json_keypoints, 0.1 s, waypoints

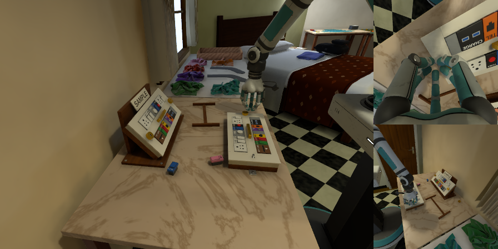R 391 -329 865, 0 0 -100, 99 15 0, 19, tips 0 -18 146, 17 -5 146, 11 14 146, -11 14 146, -17 -5 146. Base. Camera 541 583 1294, 17 -84 -51, -99 -17 -5
{"arm": {"points": [391.5, -328.8, 984.6, 372.0, -332.1, 864.7, 410.5, -326.2, 864.6], "thumb": [0.0, -17.9, 145.9], "index": [16.6, -4.6, 146.4], "middle": [10.8, 13.6, 146.1], "ring": [-10.7, 13.6, 146.3], "little": [-16.9, -5.4, 145.9]}, "base": [0.0, 0.0, 0.000]}

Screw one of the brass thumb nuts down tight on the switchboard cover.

{"arm": {"points": [401.1, -322.0, 984.8, 377.7, -337.2, 864.7, 425.7, -306.2, 865.0], "thumb": [0.0, -26.9, 146.5], "index": [26.3, -8.2, 147.0], "middle": [16.3, 21.7, 146.6], "ring": [-16.2, 21.6, 146.8], "little": [-26.0, -8.5, 146.4]}, "base": [-0.5, 0.1, 0.000]}
